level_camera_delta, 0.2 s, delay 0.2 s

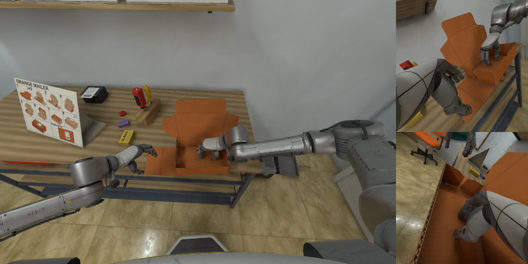R 47 685 409, -5 100 2, -95 -5 31, 34, tips 15 26 134, 25 76 135, 6 76 135, -12 76 131. L -217 600 327, 32 93 14, -44 28 -85, 71, tips 11 -7 134, 25 -95 136, 7 -94 136, -11 -95 131. Base. Head -3 50. Camera 1505, 0 76 64, 100 0 0

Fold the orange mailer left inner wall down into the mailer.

R501514500500500502502t500498501m500500500 L482522488493476476500t500500501i500500500m500501500r500500500 B500500500 E499500
